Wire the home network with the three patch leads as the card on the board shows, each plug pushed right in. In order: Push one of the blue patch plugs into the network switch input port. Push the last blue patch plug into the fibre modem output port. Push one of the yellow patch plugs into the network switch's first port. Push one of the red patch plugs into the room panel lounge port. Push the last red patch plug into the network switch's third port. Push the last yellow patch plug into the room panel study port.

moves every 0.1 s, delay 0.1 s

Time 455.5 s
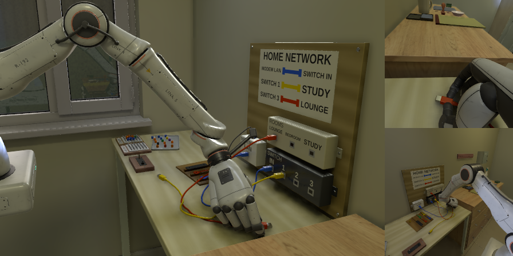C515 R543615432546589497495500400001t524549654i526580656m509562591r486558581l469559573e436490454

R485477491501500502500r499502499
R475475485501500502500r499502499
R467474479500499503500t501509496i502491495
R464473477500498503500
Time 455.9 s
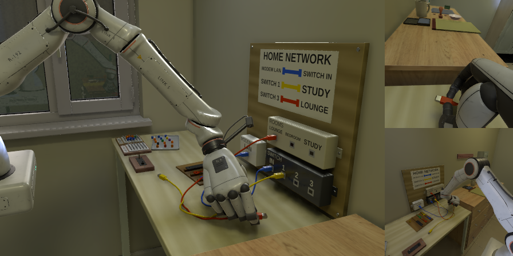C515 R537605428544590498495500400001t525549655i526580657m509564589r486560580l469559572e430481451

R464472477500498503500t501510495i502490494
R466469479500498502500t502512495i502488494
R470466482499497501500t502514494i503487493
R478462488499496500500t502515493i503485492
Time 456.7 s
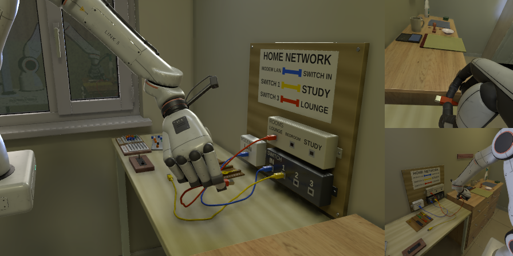C515 R515576416543590501504499400001t525550654i528580657m509564589r486561580l469559572e400458444

R519464513500495497500t502514494i501485492
R522478513500495498500t502512495i500487493m500500499r500501499l500501500
R521490512500495498500t502510496i501489494
R513497508t502513494i502488493
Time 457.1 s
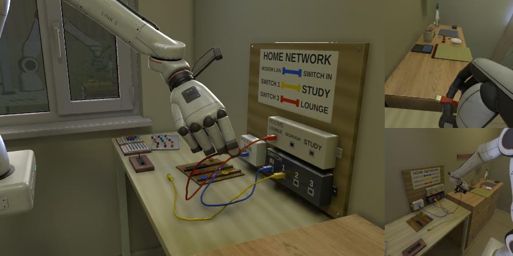C515 R523561421546588504512498401001t525549654i526580657m509564589r486561580l469559572e396456444

Rt502514493i503486492
Rt502513494i503487493
Rt502509496i502491495m500501499r500500499l500500499
Rt502507497i501492496m500501500
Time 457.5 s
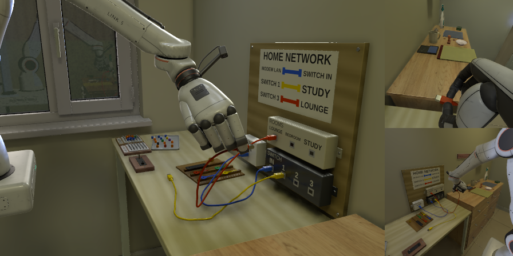C515 R527560423547588505515497401001t525550654i526580657m509564588r486562579l468560572e398457444

Rt501507497l501500500
Rm500500501
hold
hold
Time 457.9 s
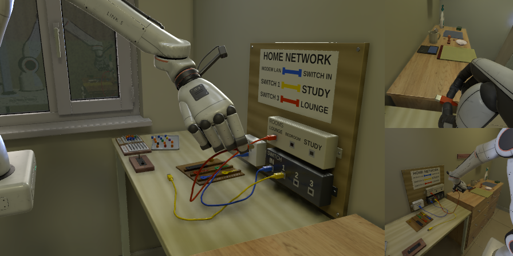C515 R527560423547588505515498401002t525549654i526580657m509565588r486561579l469560571e397457444

hold
hold
R504504502500499501500
R511509505500498501500
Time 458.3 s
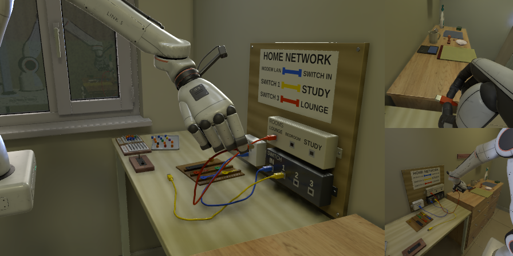C515 R527560423547588505515498401002t525549654i526580657m509565589r486561579l469560571e398457445

R519516508500497501500
R524522510501497501500
R528527512501496501500
R531529514500496501500t501509496i501491495
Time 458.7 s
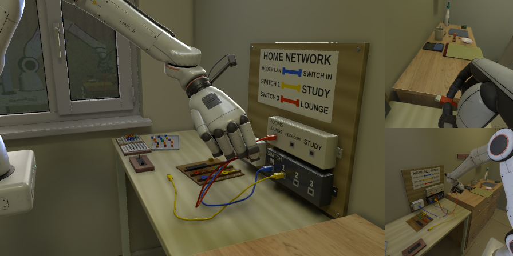C515 R535567427545589507519498402002t525549654i526580657m509565589r486561579l469560571e406461445

R532530514500495501500t502511495i502489494
R533530514501495500500t502513494i503488493
R532530514501495499500t502515494i503486493
R532530515500495499500t502516493i503485491
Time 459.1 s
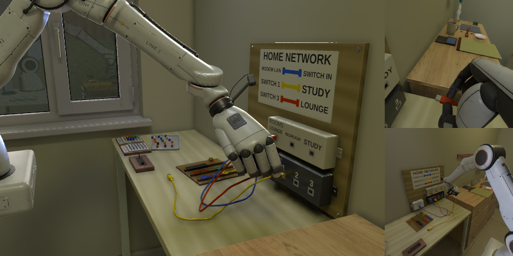C515 R549580433542590511525500403002t525549654i526580657m509565589r486561579l469560571e421472448

R531529514500496499500t502517493i502484491
R529527513501496499500
R522521510501496498500
R515515507500497498500
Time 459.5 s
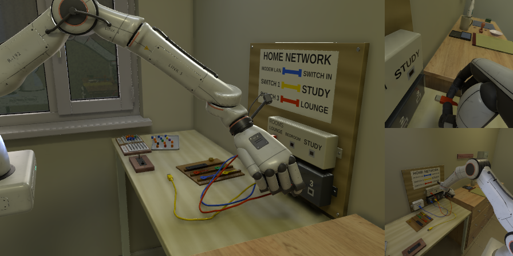C515 R563594439541590514532500405001t525550655i526580657m509565589r486561579l469560571e433486450

R508507504
Rt502515493i503485491
Rt502513494i503487493
Rt502509496i502491495m500500499
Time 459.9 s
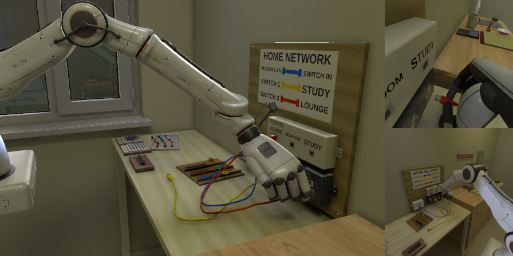C515 R567598441542590515534500406001t525550655i526580657m509565589r486561579l469560571e437491450

R500498500t501507497i501492496
R504498502
R507499504
R507499504
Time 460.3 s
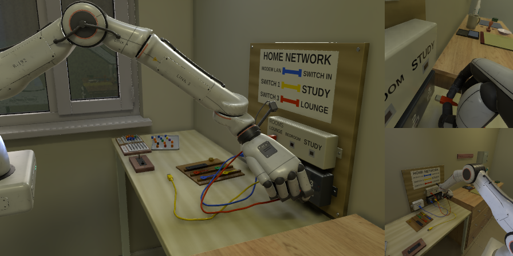C515 R568598442542589515534500406002t525549655i526580657m509565588r486561579l469560571e437491451

R505499502
R503499501
R503498501
R503498502
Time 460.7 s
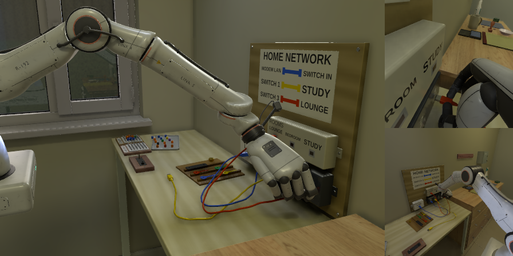C515 R571598443542590515534500406002t525549655i526580657m509564588r486561579l469560571e438494451

R503499502
hold
hold
Rt501508496m500500501
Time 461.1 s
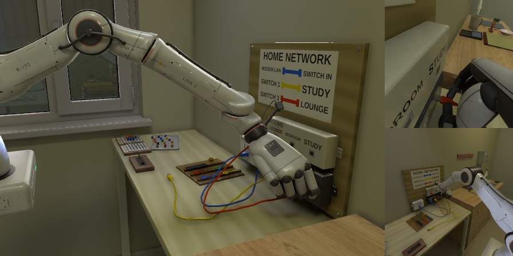C515 R572598443542589515534500406002t525549655i526580657m509564588r486561579l469560571e439495451

Rt501508497
hold
R500499501500501500500
R501499501500502500500
R503499502500502500500t502509496i502491495
R504498502500502500500t501511495i502489494
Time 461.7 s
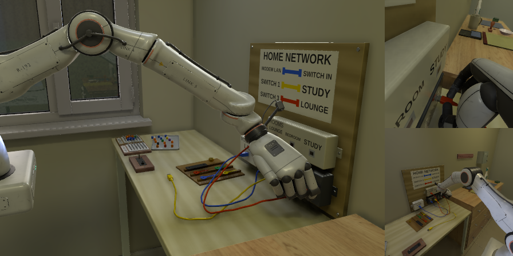C515 R573598444542589514533500405002t525549655i526580657m509564589r486561579l469560571e439496452

R504498503500502500500t502513494i503488493
R505498503t502514494i503486492
R506498503500501500500t503516493i503484491
R506498504
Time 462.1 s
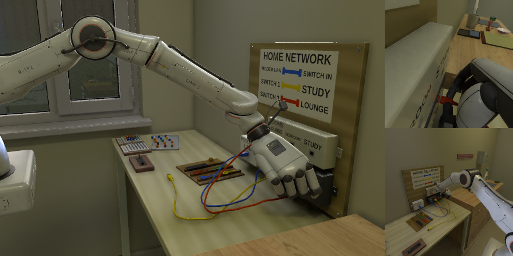C515 R574598444542590513530500405001t525550654i527580657m509565589r486561579l469560571e441499453

R506498504500501499500t504517493
R508498505
Rt503516493
hold
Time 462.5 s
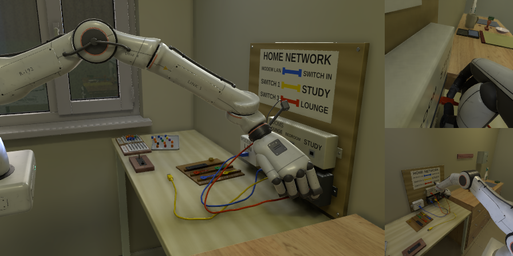C515 R575598444543589513528500404001t522550654i526580657m509565589r486561579l469560571e441501453

hold
hold
R503498502499497500500
R501498501499495500500
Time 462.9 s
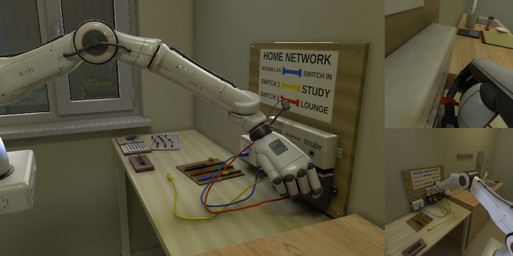C515 R576598445543589513528500404001t520550654i526581657m509565589r486561579l469560571e442501453

R499498501500495500500
R498498501500496500500
hold
R499499501
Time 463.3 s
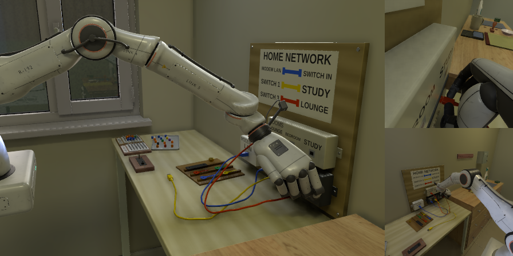C515 R576598445543589515534500406001t522550654i526580657m509565589r486561579l469560571e441498452

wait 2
R499498501t502508497i502491496
Rt499500500i500499500
R499497501t500499500i500501500
R498496500t500498500i499501500
R492491498t501498500i500501499
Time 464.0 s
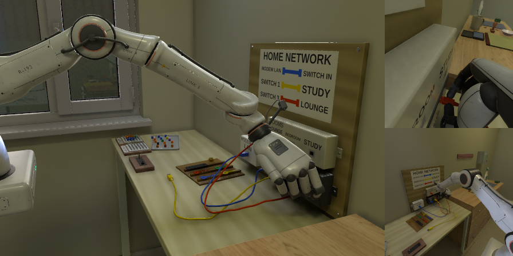C515 R575597445542589515534500406004t521549654i525583658m509565589r486561579l469560571e440498452

R486485497500499501500t500497500i500502499
R476481499500495501500t501493500i499510499m500498506r500498505l501498505
R467480502500491502500t502495500i499508499m500497510l500498504
R460483508501487503500m500497511r500497509l500498506
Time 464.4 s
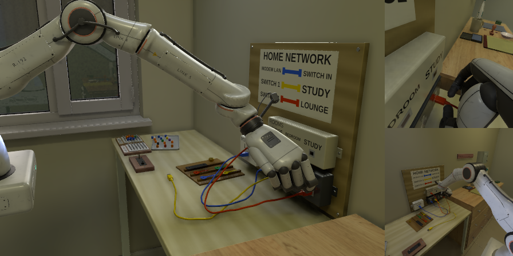C515 R568592445541590517539500408011t522543654i525589657m509563593r486560582l469559574e436490451

R457487513501484504500m499500508r500499506l502496505
R455492516501482504500m499501506r500500505l502497505
R456494518501481503500t501500500m500500503r500500503l501498504
R456496519501481503500m500500502r500500503
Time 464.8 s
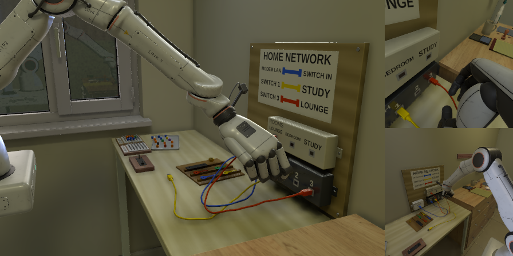C515 R549587451532591526560502420014t524542654i524592656m509562604r486558590l470555581e422473448

R456497519501481502500r500500503l500500502
R457499520501481502500m500501501r500499502l500501502
R457501521501481502500r500499502
R457502522501480501500
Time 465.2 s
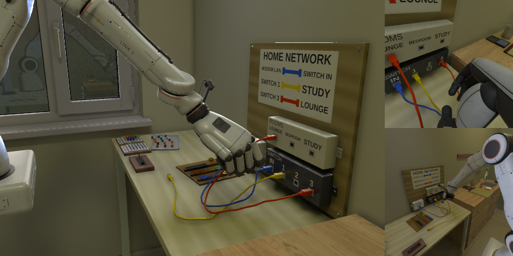C515 R530586460522592534579504439014t524542654i524592656m509562605r486558593l470555584e409463446

R457504523502480500500
R459507524502481500500
R461511526502481500500
R464516528502481500500
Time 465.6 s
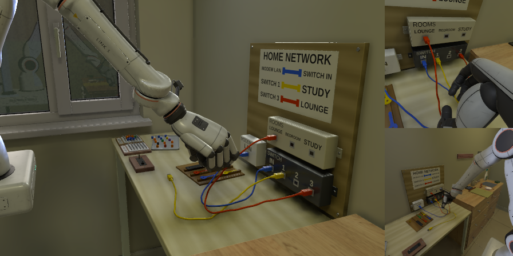C515 R513586470512591539593504464014t524542654i524592656m509562605r486557594l470555584e400458445

R467519529502481500500
R471519530502480500500
R473521531502480500500
R474522531502481499500
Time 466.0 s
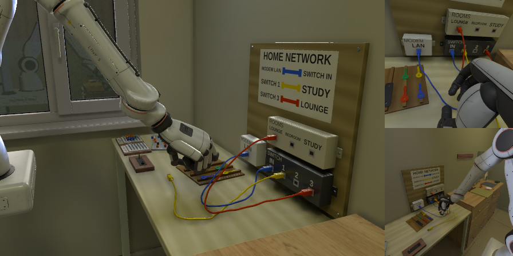C515 R499594483500591542600503492014t524542654i524592656m509562605r486557594l470555584e399457446

R475522531503481499500
R476522530503481499500
R477522529503482499500
R480519526503485499500
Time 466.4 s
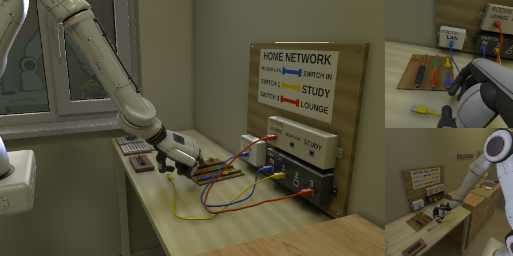C515 R486605498489590543597501523014t524542654i524592656m509562605r486557594l470555584e408462449

R485514520502488499500
R492508511501493499500
hold
R500499500501500500500
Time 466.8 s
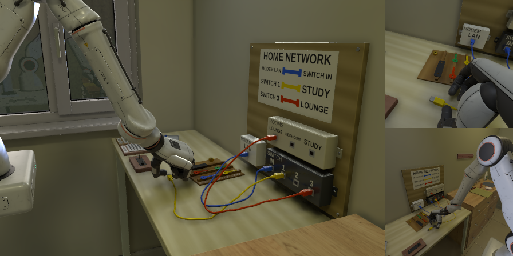C515 R482609504485589542594500534014t524542654i524592656m509562605r486557594l470555584e412465451

R500499499
R500500500
R499502504500501500500
R497505508500502500500
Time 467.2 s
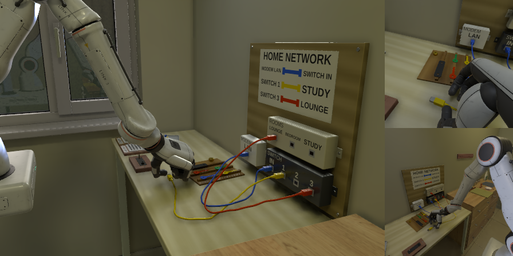C515 R482609504485589543594500534014t524542654i524592656m509562605r486557594l470555584e412465451

R496507509500502500500
R496508507500502500500
R497509504500502500500
R498509503
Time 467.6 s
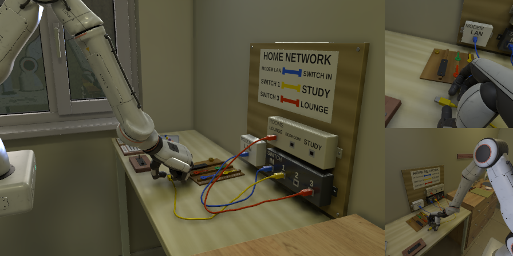C515 R481613508486589543595500531014t524542654i524592656m509562605r486557594l470555584e413467454

R498508502
R499508500
hold
R499502499500501500500i500500501
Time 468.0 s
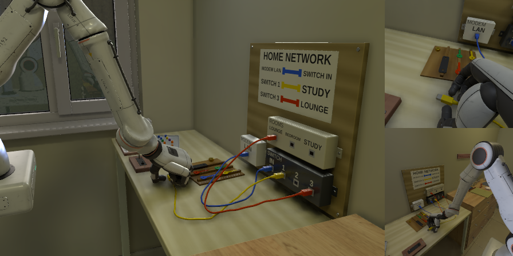C515 R481616509486589543595500531013t525542654i525591655m509562605r486557594l470555584e416469455

Rt500501500
Rt500504500i500498500m500500497r500500497l501501497
Rt500506499i500496499m500500495r500500496l501501496
R499501499t500508497i501492497r500500496
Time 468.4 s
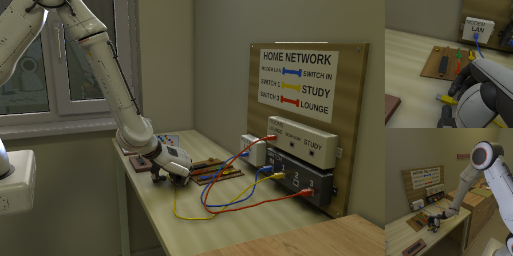C515 R481616509487589543595500530011t525544654i525590655m509562603r486557592l470556583e416469455

R499500499t500508497i501492497m500500495r500500496l501501496
Rt500507498i501494498m500500496r500500496
Rt500504500i500497500m500500496r500500496l500501497
Rt500501501i500499501m500500496r500501496l500501497
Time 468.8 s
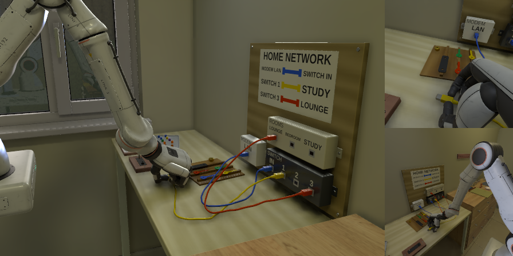C515 R481617509486589543595500530000t525551652i526583653m509562597r486557587l470557578e416469455

Rm500500496r499501496l500501497
Rt500501500i500498500m500500496r499501496l500501497
Rt500502500m500501496r499501497l500501497
Ri501497500r500502498
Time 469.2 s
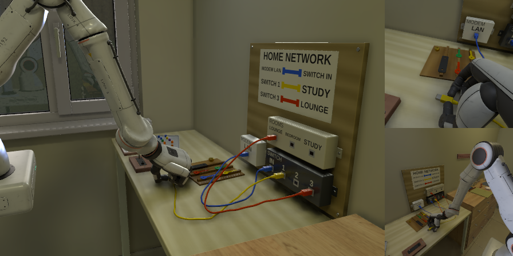C515 R481616509486589543595500530001t525551653i526584655m509562591r486558582l469559574e416469455

Rt500503499m500502498r500502498l500501499
Rt500504499i501496499
Rt500505498i500495498r499502499
Rt500506498i500494497
Rt501507497i501493497
Rt501508497i502492497
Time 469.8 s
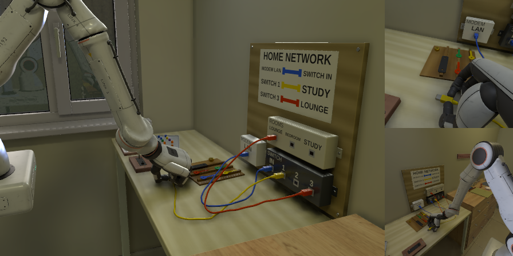C515 R481616509486589543595500530001t525551653i526583655m509564589r485561580l469560572e416469455

R499499500t501510496i502490495
R499494500t501513494i502487493
R499487499t501512495i502488494
R503479493500502500500t501509497i502491496r500501499l500500499
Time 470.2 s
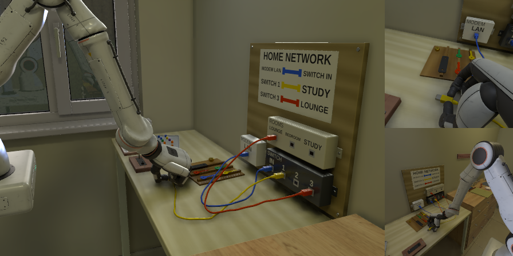C515 R481616509486589543595500530001t525551653i526583655m509564589r485561580l469560572e416468455

R507475485500504500500t501506498i501494497
R512473475500508501500t501507498i501493497r500500499
R515472467500512501500t501506498l501500500
R518472463499514501500t501508497i502492496
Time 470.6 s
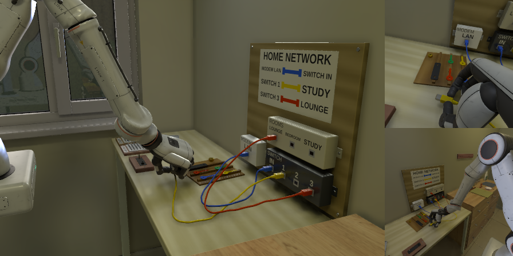C515 R484606503489589544597500523001t525552653i526583655m509564589r485562579l468560571e408463451

R519473462499515501500t501509496i502490495
R520474463499516500500t501511495i502489494
R520474464499517500500t502512494i502487493
R522474465499517500500t502514494i502486493
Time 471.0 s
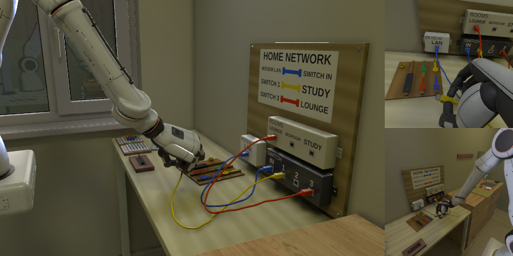C515 R493594486499589545600501501000t525552654i526583656m509564589r485561579l469560571e398457445

R525475466499518500500t502515493i503485492
R527477468499518500500i503484492
R529478470499518500500
R531479471499518499500
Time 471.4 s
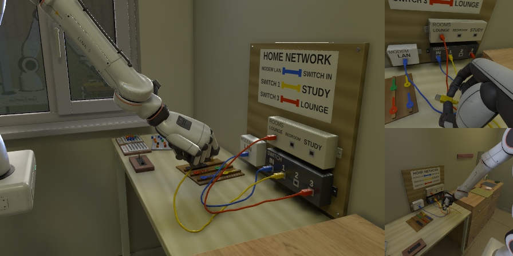C515 R504584471510589544597502474000t525552654i527583656m509564589r485561579l469560571e392454443

R532480471499518499500
R533480472500518499500
R534481474500518499500
R536484476500518499500
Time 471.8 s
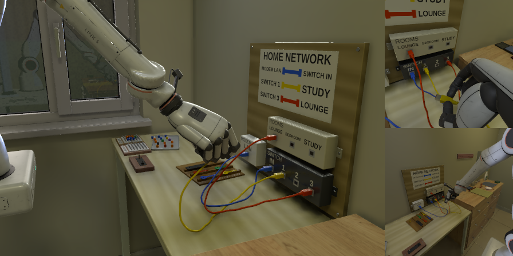C515 R518576459522589540586501450000t525552654i526582656m509564589r485561579l469560571e394455443

R539487479500518499500
R543491484500518498500
R545496488501518498500
R546500492501518498500
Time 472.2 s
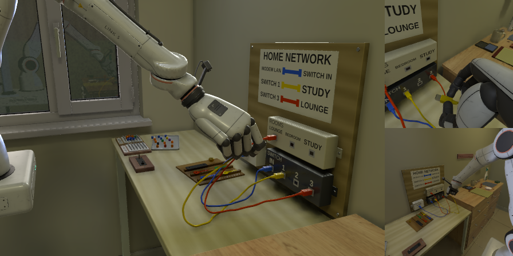C515 R535571449533588534570501429000t525552654i526582656m509564589r485561579l469560571e402459443

R546503494500518497500
R545504496500517496500
R542505497500516496500
R532504498500513496500
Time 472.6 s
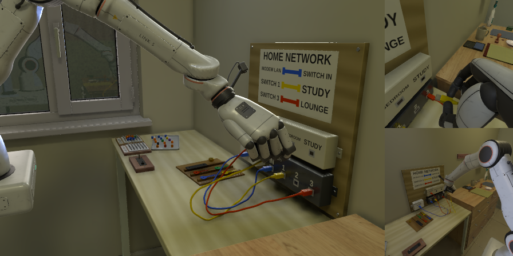C515 R555572446543586526550502413000t525552654i526582656m509564589r485561579l469560571e417469447

R522504500500509497500
R511501501
hold
R499499500t502514494i502486492
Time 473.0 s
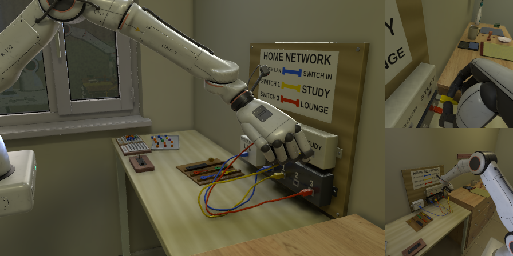C515 R566573445549585520537501407000t525552654i526582656m509564589r485561579l469560571e426477449

R499500500500501499500t501509496i501490495m500500499
Rt501506498i501493497
hold
Rm500500501
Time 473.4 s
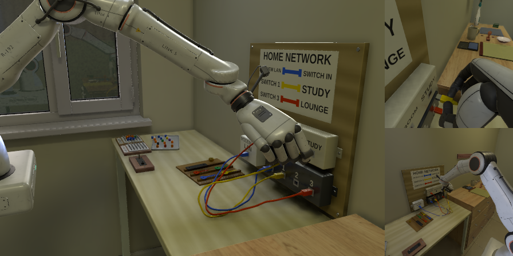C515 R566573445550584520537500407001t525551654i526582656m509564588r485561579l469560571e426477449

Ri501493496
R501498500499500502500
R504497500498499504500
R505496500498500504500
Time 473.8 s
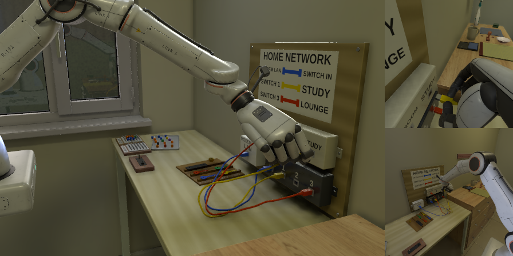C515 R567573445549585519537500407001t525551654i526582656m509564589r485561579l469560571e426478449

R505496500498500504500
R504497502
R504498502500500501500
R503499501
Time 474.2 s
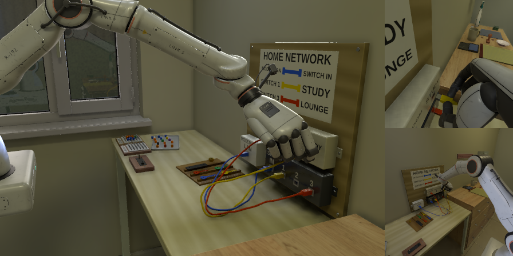C515 R569573445544588517537500407001t525551654i526582656m509564589r485561579l469560571e429481450

R503499501
R503499501
R503498502
Rt501508497i501492496
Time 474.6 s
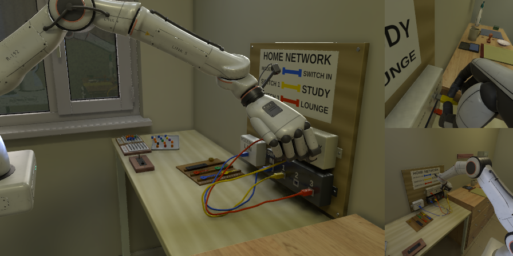C515 R570573445544588517537500407001t525551654i526582656m509564589r485561579l469560571e430482450

Rt502510496i502490495
Rt502512495i502488494
Rt503513494i503487493
Rt503516493i503484492
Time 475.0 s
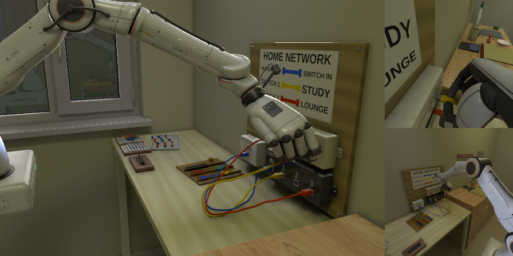C515 R571573445544588517537500407001t525552654i526582656m509564589r485561579l469560571e430482450

R500498501
R498498500
R495499499
R493499498
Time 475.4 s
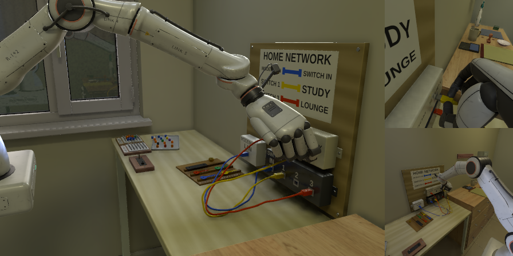C515 R570573445544588518537500407000t525552654i526582656m509564589r485561579l469560571e430482450

R494498498t502512495i502488494
Rt501507497i501492496m500500499r500501499
Rt501506497i501493496
hold
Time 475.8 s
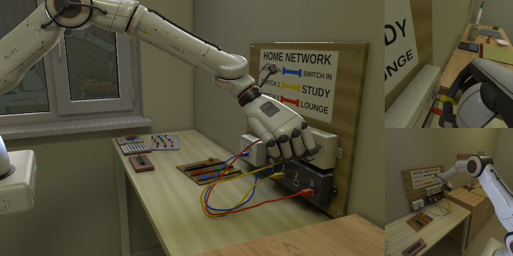C515 R569572445544588518537500407001t525551654i526582656m509564588r486562579l469560571e429480450

Rr500499500
R500498501
R501497502
R502498502
